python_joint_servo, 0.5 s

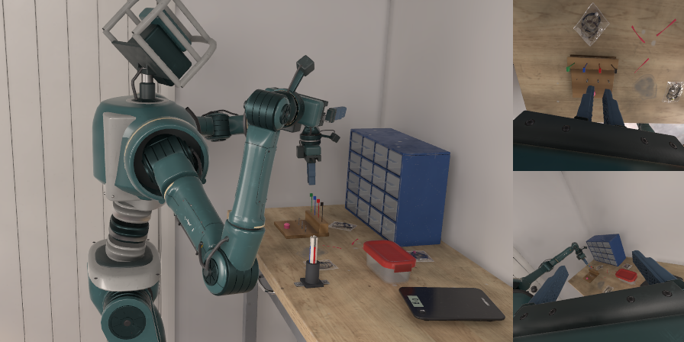R joints 24 56 52 117 -62 88 2, 319 -362 1401, 67 74 -7, 73 -67 -15, 110. L joints 76 41 -65 71 -105 97 15, 578 302 1055, 6 -3 -100, -19 -98 1, 16. Torso joints 486. Base. Camera -115 -1514 1576, 26 93 -25, 96 -26 3
right.servo_j([0.426, 0.978, 0.905, 2.050, -1.089, 1.542, 0.035])
right.gripper.move(0.110)
left.servo_j([1.331, 0.719, -1.141, 1.236, -1.838, 1.691, 0.265])
left.gripper.move(0.016)
torso.move(0.486)
base.move(0.000, 0.000, 0.000)

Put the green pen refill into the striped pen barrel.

left.servo_j([1.348, 0.647, -1.176, 0.881, -1.879, 1.667, 0.178])
